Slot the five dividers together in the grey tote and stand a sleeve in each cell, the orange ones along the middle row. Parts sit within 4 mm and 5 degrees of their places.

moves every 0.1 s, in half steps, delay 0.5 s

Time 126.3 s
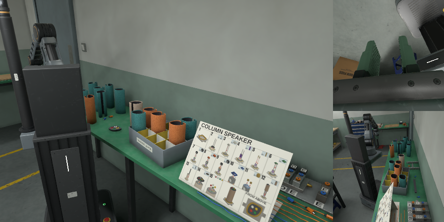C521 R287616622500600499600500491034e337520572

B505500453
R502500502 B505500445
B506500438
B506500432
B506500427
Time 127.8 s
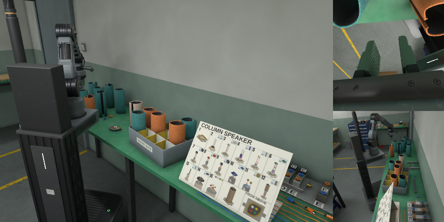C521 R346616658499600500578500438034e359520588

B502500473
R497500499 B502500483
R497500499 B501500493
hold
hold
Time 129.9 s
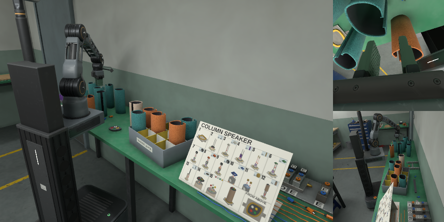C521 R376616662499600500560500420034e372520591

hold
hold
R505524509
R505552518
R506580520
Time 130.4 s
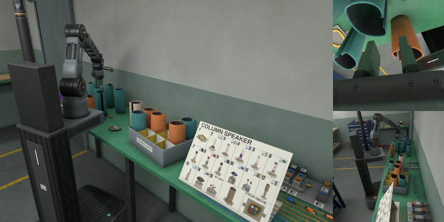C521 R377616662499600500560500420034e372520591

R504592515500500500466
R504582506
R501560503
R500532500
hold
hold
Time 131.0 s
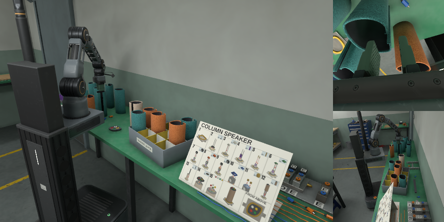C521 R378630665499600500560500420034e373523598

hold
hold
hold
R501482498
R501462498
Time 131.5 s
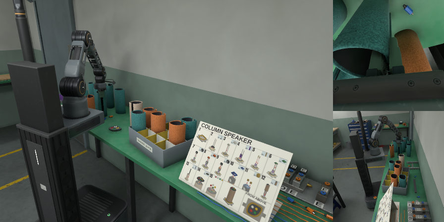C521 R378641665499600500560500420006e374529607

R504436495
R509414491
R516408483
R524412476
R532416469500494500500
R542420462498484499500
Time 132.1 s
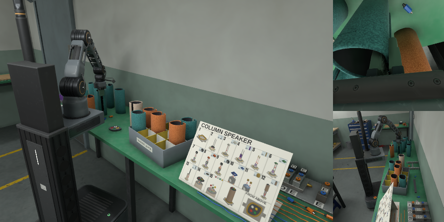C521 R378637665499600500560500420006e374527605

R551428455498474499500
R560436451500464500500
R567444445500460500500
R572448440500458500500
R580454436500454500500
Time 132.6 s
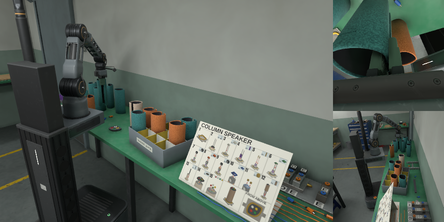C521 R383613660499600500561501421006e374519588

R588458428498452499500
R592464424499452497500
R594468420501456498500
R592474415500472500500
R592480410498488499500
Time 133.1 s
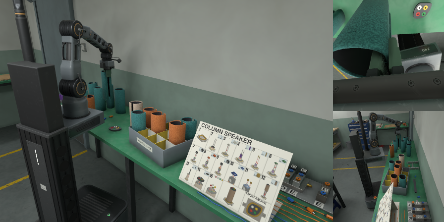C521 R400595646499600500583501445006e374515571

R592486410
R593490408
R593492408
R594496407
R592500410
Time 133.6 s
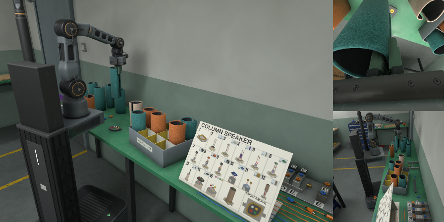C521 R425586625499600501598501481006e371514563

R587502417
R564506437
R540510461
R519508482
hold
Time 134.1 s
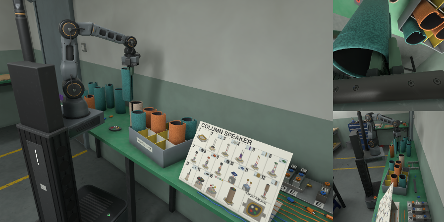C521 R450583600499600500598501482006e375514564

hold
hold
hold
R521498503500498500500
R544494505500492500500
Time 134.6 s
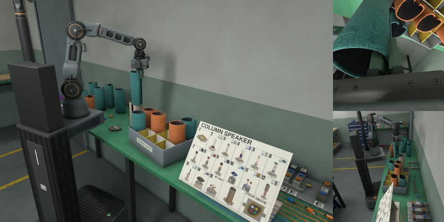C521 R465584586500600500598500482006e384515565

R573494509502472501500
R594494517502454501500
R607494521500442500500
R609500522500436500500
R592512520501440498500
R571528517501448498500
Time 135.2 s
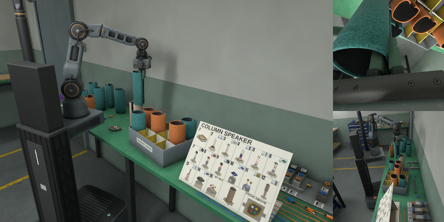C521 R469584586500600500599500485006e389516566

R542548515501454498500
R519568511501460498500
R504594506500474500500
R498612504500486500500
R498606504
